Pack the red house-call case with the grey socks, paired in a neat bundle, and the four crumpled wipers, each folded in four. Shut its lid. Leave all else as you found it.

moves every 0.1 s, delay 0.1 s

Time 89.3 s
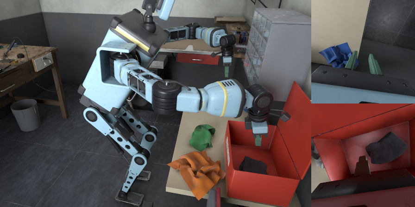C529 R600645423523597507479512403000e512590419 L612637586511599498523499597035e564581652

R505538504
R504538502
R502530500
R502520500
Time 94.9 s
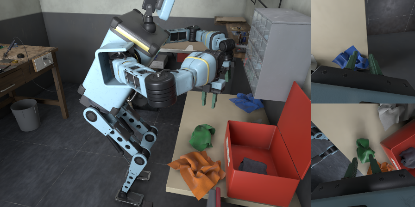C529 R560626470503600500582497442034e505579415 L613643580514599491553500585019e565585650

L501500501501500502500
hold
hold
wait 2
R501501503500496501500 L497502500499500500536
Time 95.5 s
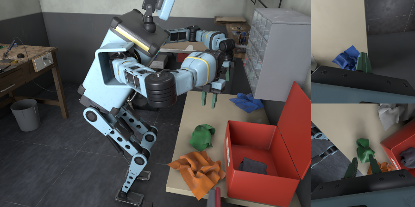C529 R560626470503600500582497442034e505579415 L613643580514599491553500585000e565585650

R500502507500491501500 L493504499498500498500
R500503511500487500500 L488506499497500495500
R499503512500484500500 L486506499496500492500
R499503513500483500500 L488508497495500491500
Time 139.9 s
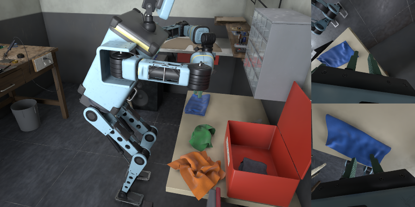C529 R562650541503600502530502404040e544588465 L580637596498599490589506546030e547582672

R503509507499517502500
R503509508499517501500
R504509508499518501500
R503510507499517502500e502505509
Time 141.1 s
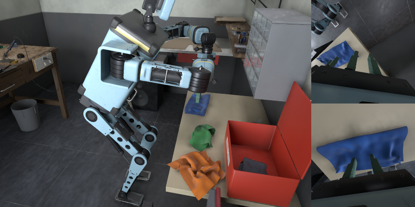C529 R564661548499600500470500405040e546596474 L580637596498599490589506546030e548582672

hold
R500501499
R500506499
R500511499
R500514499
R500513499
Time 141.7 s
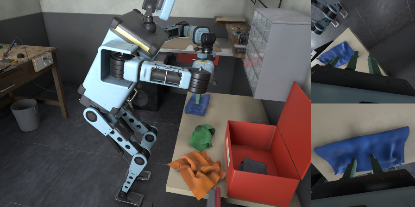C529 R564665547499600500470500405040e545598474 L580637596498599490589506546030e548582672

R500508499
hold
hold
R500503499500500500490
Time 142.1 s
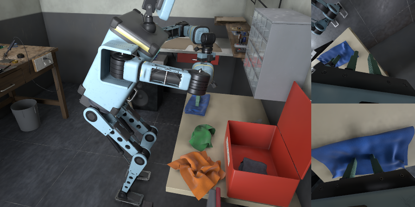C529 R564667547500600500470500405040e545599474 L580637596498599490589506546030e548582672

R500503499500500500490
R500502500500500500490
R500503500500500500490
R500503500500500500490
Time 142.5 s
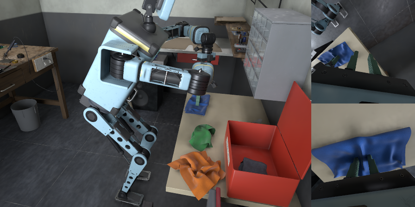C529 R565667547500600500470500405020e545599474 L580637596498599490589506546030e548582672

R500502500500500500490
R500502500500500500492
R500503500500500500494
hold
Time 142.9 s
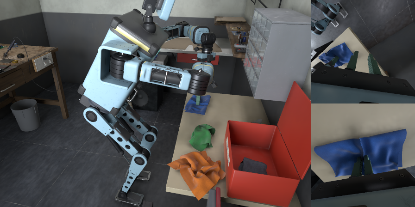C529 R565667547500600500470500405004e545599474 L580637596498599490589506546030e548582672

hold
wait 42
R499495499
R499487499
R500477499
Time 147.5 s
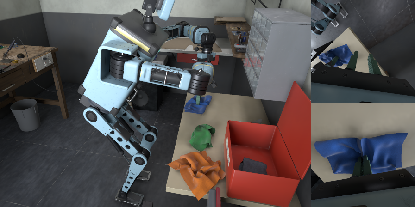C529 R565665547500600500470500405004e545597474 L580637596498599490589506546030e548582672

R500470499
R501468499
R500468500
R500468499
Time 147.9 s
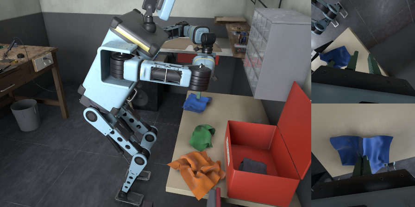C529 R565653547500600500470500405004e546590473 L580637596498599490589506546030e548582672

R500468499
R501469495
R501470491500499501500
R502470489500498500500
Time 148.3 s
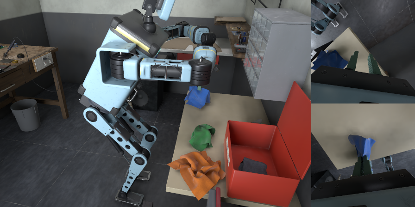C529 R565639545500600500470500405004e546583470 L580637596498599490589506546030e548582672

R502472489500498500500
R502478491500498500500e497484492
R501485494e498488495
R500492497
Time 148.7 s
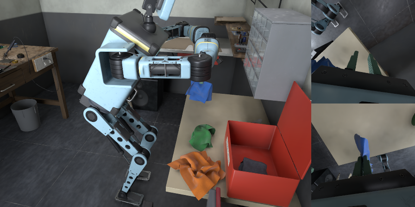C529 R565628541500600500473500404004e545577467 L580637596498599490589506546030e547582672

hold
hold
hold
hold
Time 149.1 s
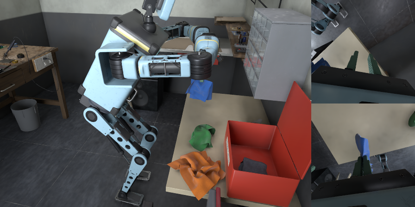C529 R565627541500600500473500404004e545577467 L580637596498599490589506546030e548582672

hold
hold
hold
hold
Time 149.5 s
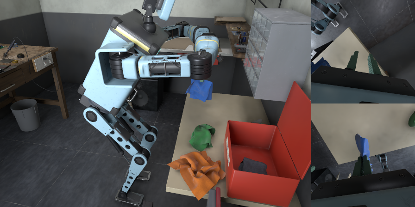C529 R565627541500600500473500404004e545577467 L580637596498599490589506546030e548582672

hold
hold
hold
R501501494
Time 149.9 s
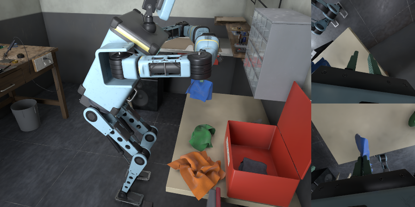C529 R565627541500600500473500404004e545577467 L580637596498599490589506546030e548582672

R501503487500499500500
R502504480500498500500
R502505475500498500500
R502506473500498500500
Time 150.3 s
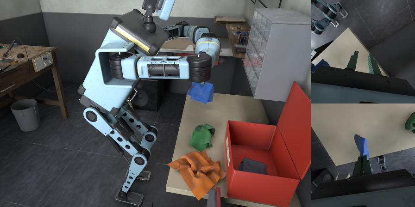C529 R566629533500600500475500403004e543578460 L580637596498599490589506546030e548582672

R502507473500498500500
R502509476499498501500
R503512479498498501500
R504518483497499501500
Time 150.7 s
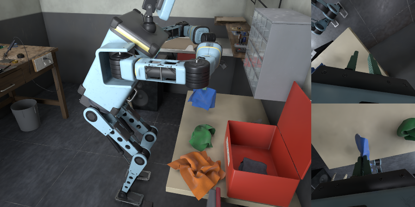C529 R567633522499600499478499402004e539581452 L580637596498599490589506546030e547582672

R505522487496500501500
R505522500495500501500
R504519513495500500500
R503519519495500500500
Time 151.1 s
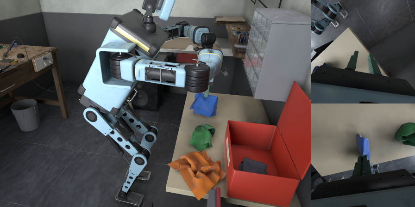C529 R569642522498600493478492403004e541584455 L580637596498599490589506546030e548582672

R504519519495500501500
R504518518495500501500
R504518518495500501500
R504519519495500501500
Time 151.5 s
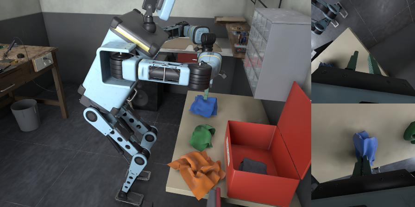C529 R571650530496599485478484404004e545588467 L580637596498599490589506546030e548582672

R504518519495499501500
R503518519495499501500
R503518519496500500500
R504518519496500500500
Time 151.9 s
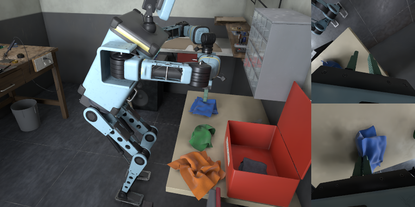C529 R572658538494597478479477405004e547592480 L580637596498599490589506546030e548582672

R504517519496500501500
R503514515
R502509510498500500500
R501505505
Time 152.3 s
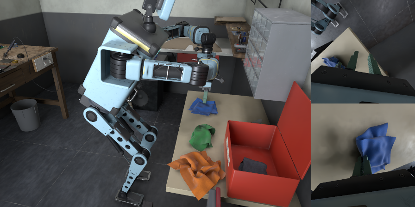C529 R574664544493596473479472406004e547595490 L580637596498599490589506546030e548582672

hold
hold
hold
R501499503503500499531
R502498507506500498500
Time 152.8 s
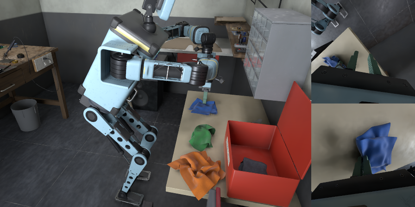C529 R574664545494596473479473406004e547596490 L580637596498599490589506546030e548582672

R502498509507500499500
R502499509507500499500
R502498510508500498500
R502495512509500498500
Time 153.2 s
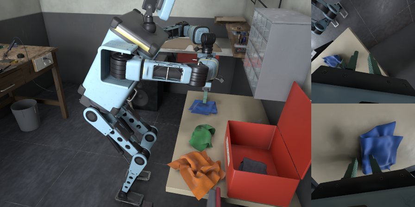C529 R575663549496599483479483404035e547596488 L580637596498599490589506546030e548582672

R502486510510500498500
R502477506510500498500
R500471496507500499500
R496472486504500499500
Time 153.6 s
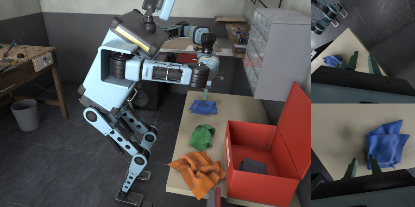C529 R575656552499600498479497402035e547593482 L580637596498599490589506546030e548582672

R493476475
R492482468501500500500
R491485464e493489463
R491485465
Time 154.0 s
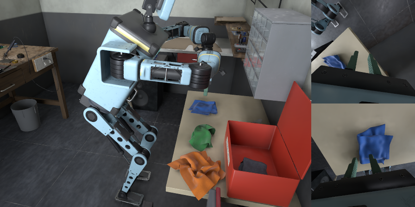C529 R572647541500600500478501402035e545589467 L580637596498599490589506546030e547582672

R492488472
R495493481
R498496490
hold
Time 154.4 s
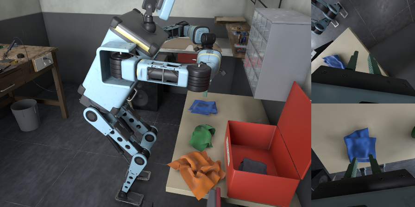C529 R569642530500600501478501402035e542586458 L580637596498599490589506546030e547582672

hold
hold
R500502499500496500495
R500504497500492500500
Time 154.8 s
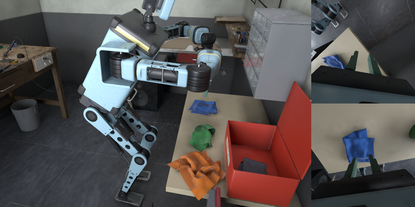C529 R569642530500600500481500402030e542586458 L580637596498599490589506546030e548582672

R501506495500487500500
R502507495500484500500
R502508494500483500500
R501508494500482500500
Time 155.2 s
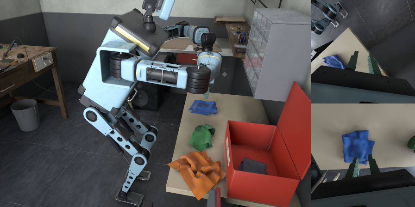C529 R570645527500600500503500400030e541588456 L580637596498599490589506546030e548582672

R501507494500482500500
R502507495500482500500
R502508494500482499500
R502508494500483499500
